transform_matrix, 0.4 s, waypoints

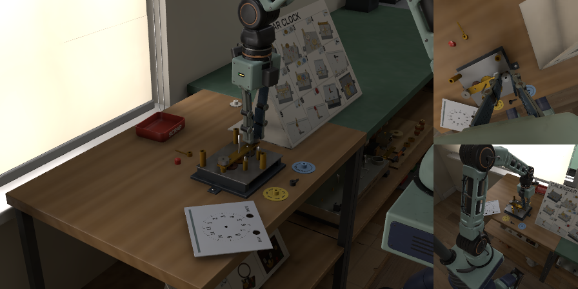R 480 -16 78, 2 0 -100, -17 -99 0, 23. Base. Camera -146 1007 671, 51 -72 -46, -82 -58 0
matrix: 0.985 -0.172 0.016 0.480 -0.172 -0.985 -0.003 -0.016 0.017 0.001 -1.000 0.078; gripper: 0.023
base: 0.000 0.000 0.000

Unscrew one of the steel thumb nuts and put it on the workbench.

matrix: 0.736 0.677 0.008 0.478 0.677 -0.736 -0.008 -0.015 0.000 0.011 -1.000 0.079; gripper: 0.000
